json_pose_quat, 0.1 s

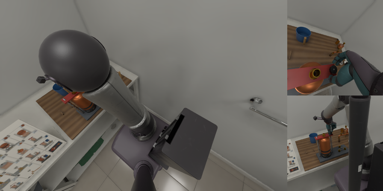R 542 15 1027, -1 0 -100, 80 -60 -1, 42, tips 15 18 124, 24 75 125, 6 75 125, -10 41 66, -21 39 60. Base. Camera -19 99 1547, 30 -42 -86, -81 -58 0
{"arm": {"position": [0.542, 0.015, 1.027], "rotation": [0.005, -0.894, -0.447, 0.005], "gripper": 0.042, "thumb": [0.015, 0.018, 0.124], "index": [0.024, 0.075, 0.125], "middle": [0.006, 0.075, 0.125], "ring": [-0.010, 0.041, 0.066], "little": [-0.021, 0.039, 0.060]}, "base": [0.000, 0.000, 0.000]}

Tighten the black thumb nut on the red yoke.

{"arm": {"position": [0.541, 0.014, 1.029], "rotation": [0.001, -0.824, -0.567, 0.001], "index": [0.024, 0.076, 0.126]}}
